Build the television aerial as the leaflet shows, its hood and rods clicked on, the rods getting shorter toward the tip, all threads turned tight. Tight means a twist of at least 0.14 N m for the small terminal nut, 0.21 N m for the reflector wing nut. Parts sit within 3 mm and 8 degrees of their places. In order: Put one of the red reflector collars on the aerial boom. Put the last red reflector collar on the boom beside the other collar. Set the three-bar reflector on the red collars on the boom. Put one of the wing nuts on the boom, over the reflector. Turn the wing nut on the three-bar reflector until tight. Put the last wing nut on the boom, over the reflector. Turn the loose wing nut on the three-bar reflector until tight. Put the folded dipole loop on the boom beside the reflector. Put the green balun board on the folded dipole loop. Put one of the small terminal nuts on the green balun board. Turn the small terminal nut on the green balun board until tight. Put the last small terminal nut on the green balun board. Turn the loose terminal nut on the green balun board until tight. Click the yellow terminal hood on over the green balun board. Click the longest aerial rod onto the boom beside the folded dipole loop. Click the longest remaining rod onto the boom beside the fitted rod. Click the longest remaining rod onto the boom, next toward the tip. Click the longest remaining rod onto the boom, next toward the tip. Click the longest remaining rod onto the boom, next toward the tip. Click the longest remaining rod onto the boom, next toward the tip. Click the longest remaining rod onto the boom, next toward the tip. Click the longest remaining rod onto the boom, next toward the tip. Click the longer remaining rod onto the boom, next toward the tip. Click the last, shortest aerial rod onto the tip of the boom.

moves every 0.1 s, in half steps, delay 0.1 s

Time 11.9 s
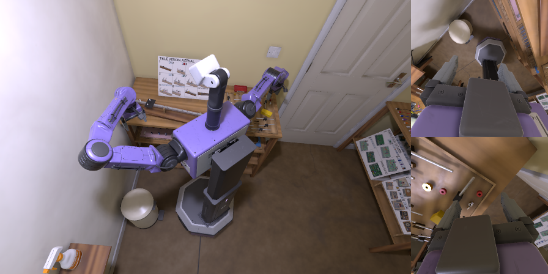C556 R650795547500600500579500561094e606698489 L416730419500600500579500561094e411664336

R497502500500414500460
R496504501500378500460
R497506500500370500460
R497510500500396500500
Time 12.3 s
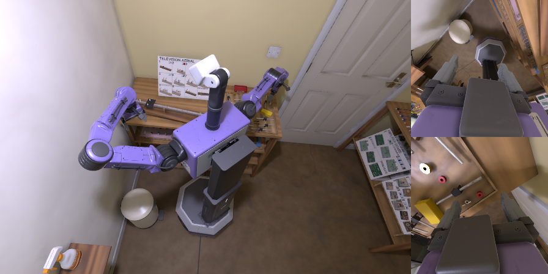C556 R650796548500600500546500589094e608699488 L416730419500600500579500561094e411664336

R499514501501430501500
R499514501501464501460
R500512500500484500474
R500506500501494499500
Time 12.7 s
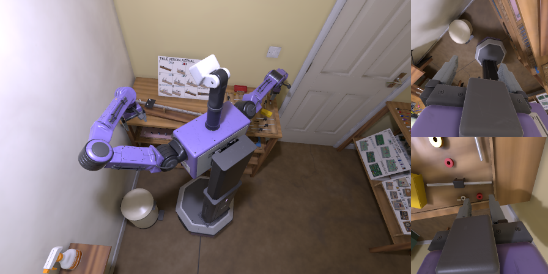C556 R650798548499600500508500600029e610701487 L416730419500600500579500561094e411664336

hold
hold
R499500499500500500500
hold
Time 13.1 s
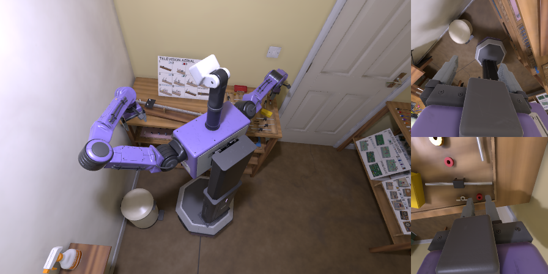C556 R649798548500600500507500600028e610701487 L416730419500600500579500561094e411664336

hold
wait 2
R500508500500500500494
R500518500
R500530500
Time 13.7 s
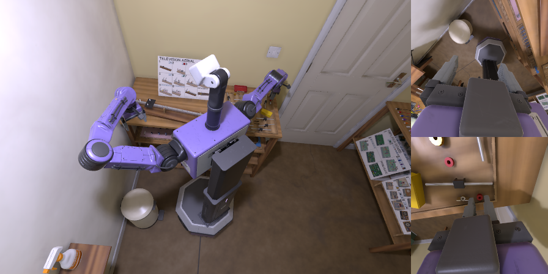C556 R649799548500600500507500600022e610702487 L416730419500600500579500561094e411664336

R500534500
R503532500
R503524500
R501516499
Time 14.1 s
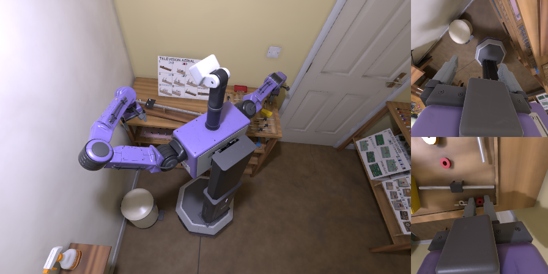C556 R650804548500600500507500600022e611707486 L416730419500600500579500561094e411664336

R500510500
R500506500
hold
hold
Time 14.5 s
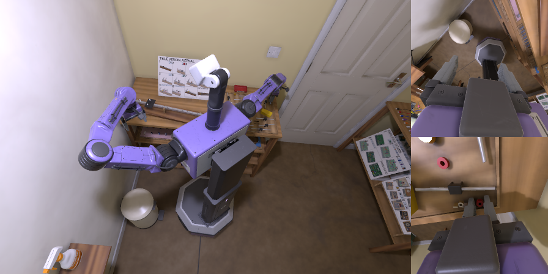C556 R650806547500600500507500600022e611708486 L416730419500600500579500561094e411664336

hold
hold
R500500500500500500478
hold
hold
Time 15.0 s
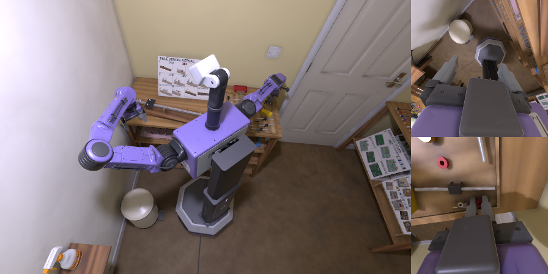C556 R650806548500600500507500600014e611708486 L416730419500600500579500561094e411664336

hold
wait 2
R497476500
R497448500e489448508
R496414501e480420514
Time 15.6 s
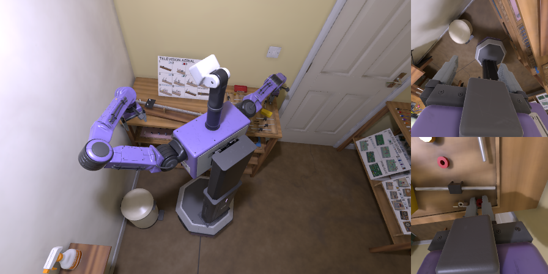C556 R650805548500600500507500600014e611708486 L417730419500600500579500561094e411664336

R501386499
R503366497
R504358496
R504356496e469408491
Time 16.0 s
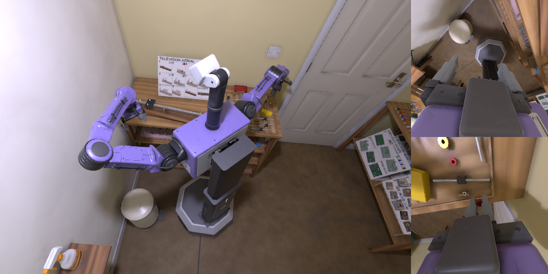C556 R649788548500600501507499600014e608694487 L416730419500600500579500561094e411664336

R503356497e468418490
R500366497e463430494
R497380500e466444497
R497412500e475464497
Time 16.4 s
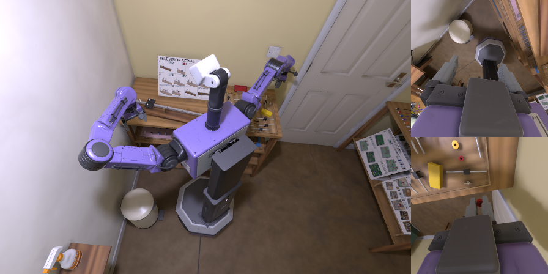C556 R650763547500600501507499600014e602678486 L417730419500600500579500561094e411664336

hold
hold
hold
hold
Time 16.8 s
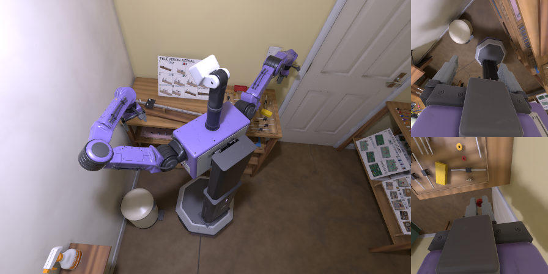C556 R650757547500600500507500600014e600676485 L417730419500600500579500561094e411664336

hold
hold
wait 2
B501500502
B501500504
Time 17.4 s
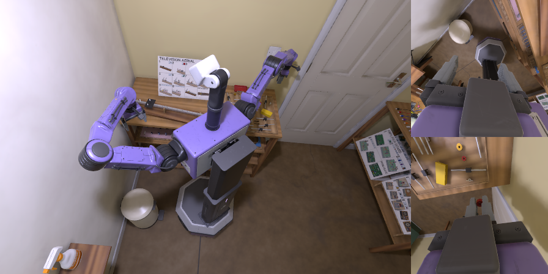C556 R649757548500600500507500600014e600676486 L416730418500600500579500561094e411664335

B501500507
B502500509
B503500512
B503500513
